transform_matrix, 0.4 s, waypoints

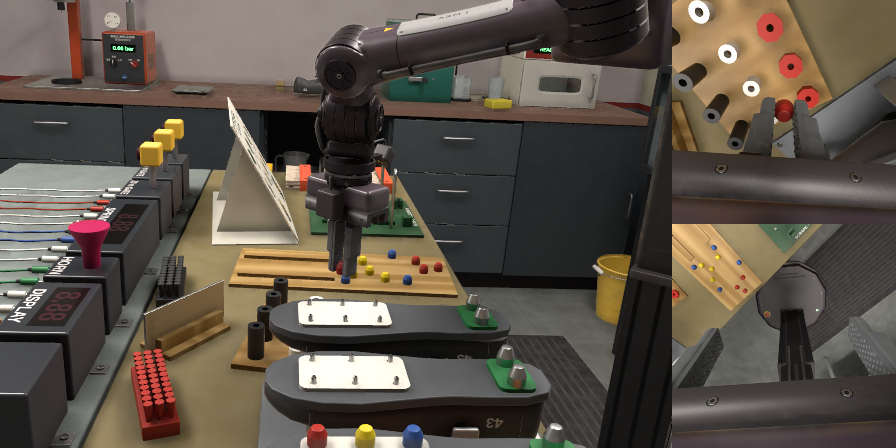R 376 23 589, 0 0 -100, 0 -100 0, 110. L 241 553 139, 1 0 -100, -99 10 -1, 15. Base. Camera -239 1269 487, 54 -78 -32, -81 -58 5
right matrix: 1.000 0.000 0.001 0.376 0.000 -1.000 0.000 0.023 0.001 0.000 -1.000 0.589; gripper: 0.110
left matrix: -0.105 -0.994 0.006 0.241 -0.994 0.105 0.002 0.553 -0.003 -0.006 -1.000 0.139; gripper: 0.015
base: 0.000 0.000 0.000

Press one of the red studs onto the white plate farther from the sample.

right matrix: 1.000 0.000 0.000 0.376 0.000 -1.000 -0.001 0.023 0.000 0.001 -1.000 0.589
left matrix: 0.362 -0.932 -0.002 0.190 -0.932 -0.362 0.005 0.671 -0.006 -0.001 -1.000 0.168; gripper: 0.000
